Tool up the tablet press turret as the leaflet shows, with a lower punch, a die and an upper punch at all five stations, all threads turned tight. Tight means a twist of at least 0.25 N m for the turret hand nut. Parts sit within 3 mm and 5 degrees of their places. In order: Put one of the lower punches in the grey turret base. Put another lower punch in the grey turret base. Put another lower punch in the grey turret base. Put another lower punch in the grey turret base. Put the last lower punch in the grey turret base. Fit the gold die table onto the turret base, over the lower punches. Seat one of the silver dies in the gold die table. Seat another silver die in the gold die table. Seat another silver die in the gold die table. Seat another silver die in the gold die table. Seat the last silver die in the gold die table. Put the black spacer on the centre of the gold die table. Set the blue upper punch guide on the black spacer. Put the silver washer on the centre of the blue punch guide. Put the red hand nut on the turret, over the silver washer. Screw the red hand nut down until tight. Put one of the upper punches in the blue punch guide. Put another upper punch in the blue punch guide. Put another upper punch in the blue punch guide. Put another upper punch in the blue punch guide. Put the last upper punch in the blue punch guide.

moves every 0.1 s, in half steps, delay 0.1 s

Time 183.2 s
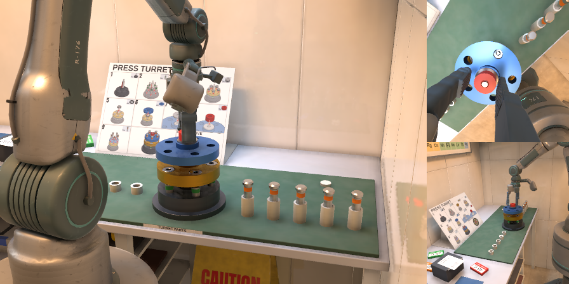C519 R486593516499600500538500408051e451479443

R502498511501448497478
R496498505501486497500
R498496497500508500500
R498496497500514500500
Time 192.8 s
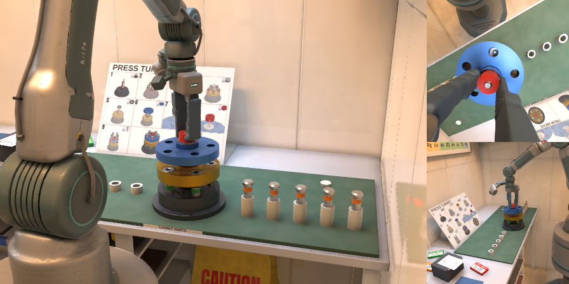C519 R482594526500600499459501591036e451481449

R509498499500566500500
R508498497500562500500
R505498497500544500500
R505498497499522498490
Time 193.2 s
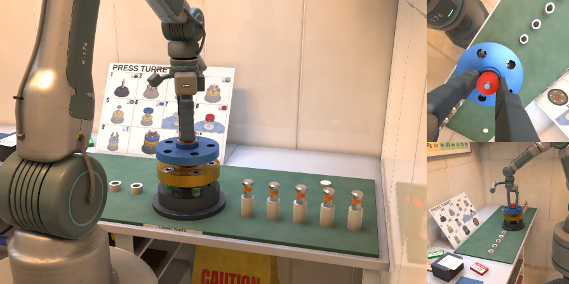C519 R483594526499600499496500600038e452482450

hold
hold
hold
hold
R505498497500502500514
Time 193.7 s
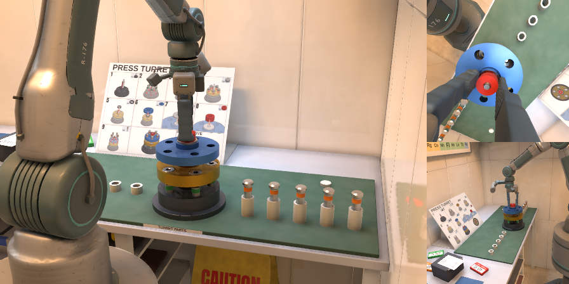C519 R483594526500600499498501600038e452482450

R505496497
R503494498
R503492498
R502478499
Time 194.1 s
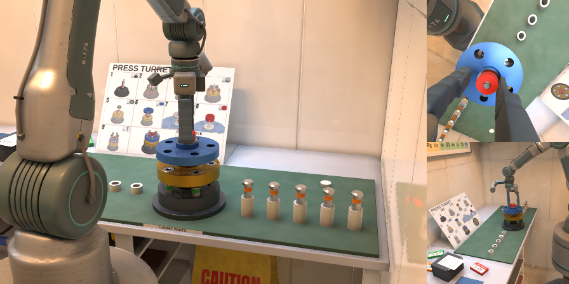C519 R484594526499600499499501600052e452482450

R502458499
R508434494
R521422488
R546426479500498500485
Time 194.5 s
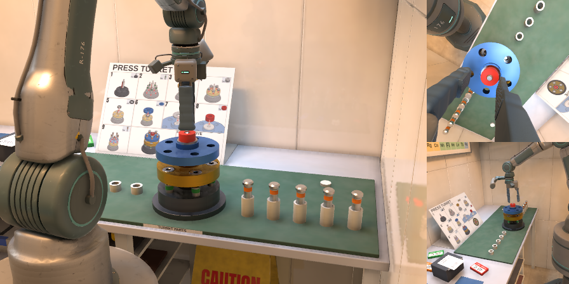C519 R486583526500600499499501600052e451480446

R570446468
R590472459
R597494454499498498500
R591518456
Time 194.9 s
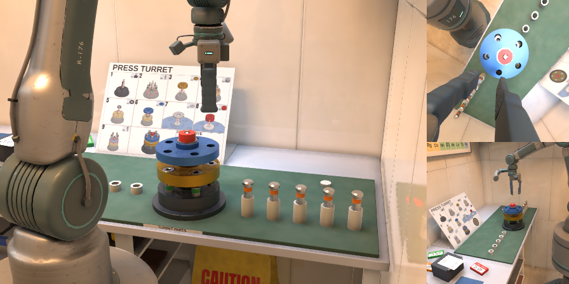C519 R502576518499600500497500600037e454480443

R580546461499498498500
R564572469
R548590478499498498500
R528594484
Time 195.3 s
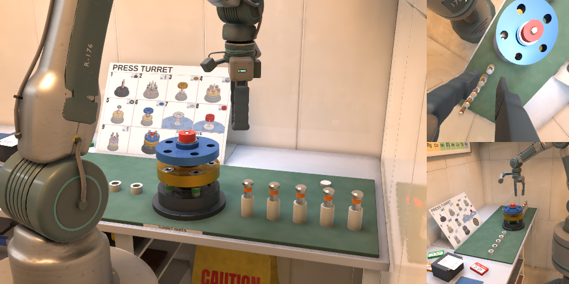C519 R516588512499600499496501600037e461482446

R517588489499496498500
R507574493
R504562495
R501548497502500499500
